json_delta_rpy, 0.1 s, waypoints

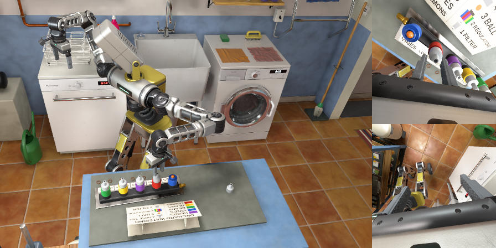R 251 -316 418, 0 0 -100, 0 -100 0, 110. L 274 418 172, 0 0 -100, 99 -14 0, 30. Base. Camera 990 1098 1316, -60 -46 -65, -66 75 8

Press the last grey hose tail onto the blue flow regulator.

{"right": {"position": {"x": -0.3, "y": 0.4, "z": 0.1}}, "left": {"position": {"x": -66.9, "y": 61.0, "z": 0.0}, "rotation": {"roll": 0.2, "pitch": 0.1, "yaw": 0.1}}}
